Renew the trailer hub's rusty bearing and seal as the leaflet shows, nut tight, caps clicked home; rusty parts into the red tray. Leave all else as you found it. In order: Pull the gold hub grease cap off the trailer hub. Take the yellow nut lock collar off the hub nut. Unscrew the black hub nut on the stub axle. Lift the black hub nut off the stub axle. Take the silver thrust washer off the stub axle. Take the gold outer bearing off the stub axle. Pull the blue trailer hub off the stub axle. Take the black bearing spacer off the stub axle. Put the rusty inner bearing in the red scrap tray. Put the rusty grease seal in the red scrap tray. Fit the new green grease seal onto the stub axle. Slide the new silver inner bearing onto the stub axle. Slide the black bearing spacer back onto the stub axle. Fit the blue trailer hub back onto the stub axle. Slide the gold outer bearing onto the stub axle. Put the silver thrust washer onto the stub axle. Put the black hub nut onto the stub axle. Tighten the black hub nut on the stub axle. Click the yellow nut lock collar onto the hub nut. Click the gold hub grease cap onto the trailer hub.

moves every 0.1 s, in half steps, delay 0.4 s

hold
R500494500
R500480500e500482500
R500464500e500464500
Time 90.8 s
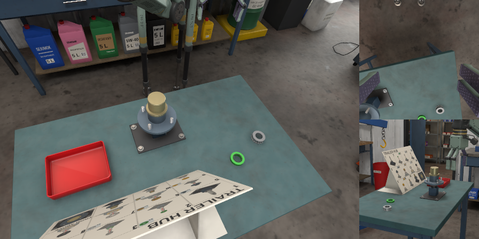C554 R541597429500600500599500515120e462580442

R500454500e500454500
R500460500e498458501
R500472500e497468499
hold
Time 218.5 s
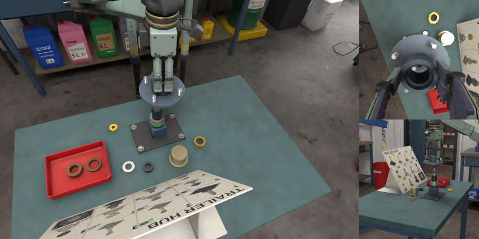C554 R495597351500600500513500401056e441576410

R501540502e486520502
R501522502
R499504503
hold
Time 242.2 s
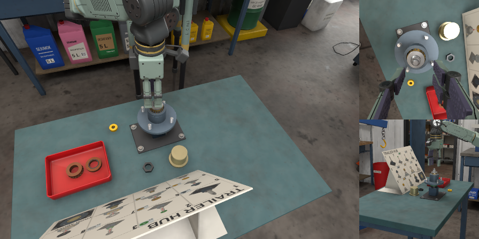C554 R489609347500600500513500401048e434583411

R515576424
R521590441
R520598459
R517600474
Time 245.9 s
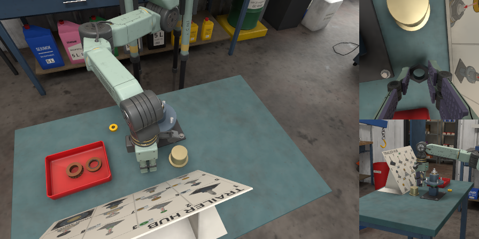C554 R488647317500600500525500403029e444604395

R528426531501412502500
R528432540502414499500
R526440554502412499500e493464519
R521450568502412499500e478468528
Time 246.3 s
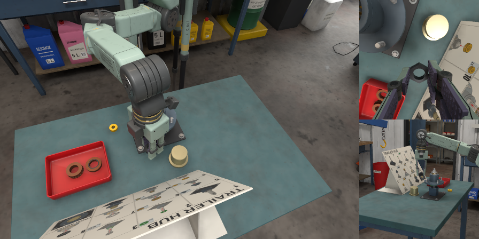C554 R491627320500600500575500434029e448595396

R511462583500412500500
R494474589502420499500
R481488580503434501500
R475500563503454501500
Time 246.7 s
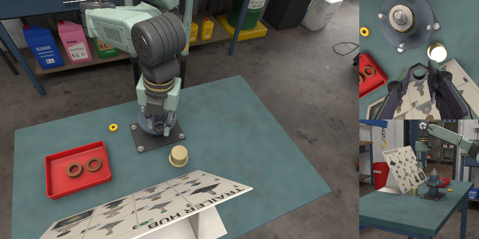C554 R497614330500600500600500491029e449588398

R479510539503472501500e468508522
R487514519502486499500e479502517
R494512507502494499500e491498509
hold
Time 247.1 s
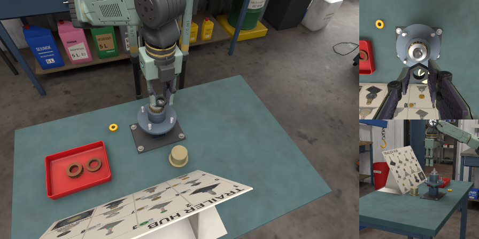C554 R495609347500600499590501543029e439586405

hold
hold
R500486500
R502472499
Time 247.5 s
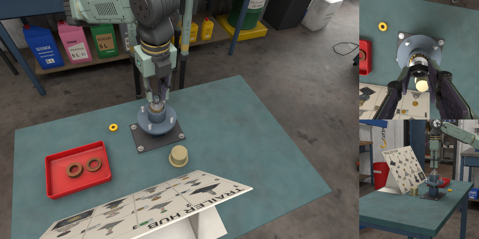C554 R492611351500600500586500552029e434587409

R513468494
R528480489
R552504484
R574530483
R582552492
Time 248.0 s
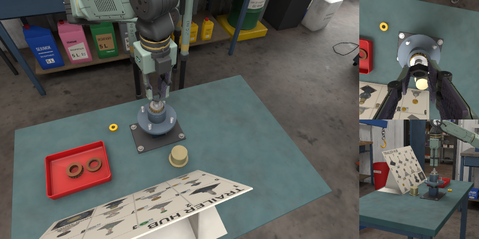C554 R493608351500600500586500552029e435586409

R582564505
R573572518
R568578527
R558582534
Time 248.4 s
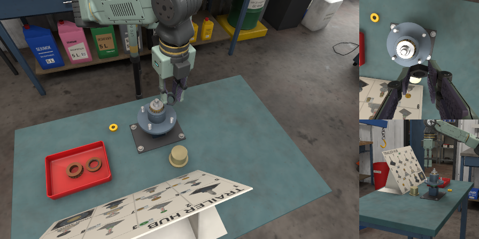C554 R505610348499600500586500552029e442584404

R552586539
R541588540
R533588537e494534492
R519574526e494526496
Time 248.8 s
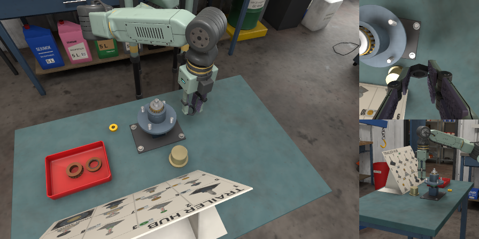C554 R518623351499600500586501551029e447590398

R510558515
R503540505
R501526502
R500512500
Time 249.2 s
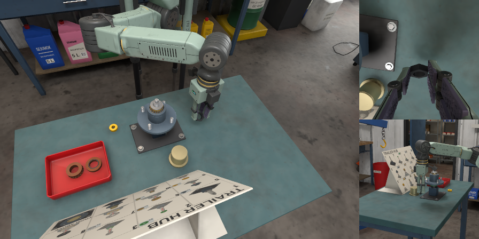C554 R528644360499600500586501552029e447597395

hold
hold
hold
R500500500
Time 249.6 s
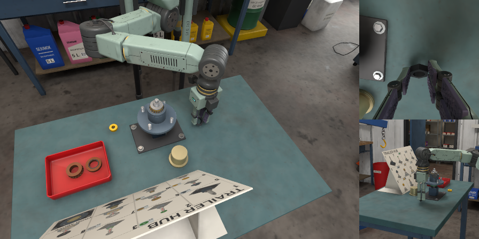C554 R529652361500600500586500552029e446601395

R500506500
R500510500
R500510500
R500510500
R498512501
R500500500
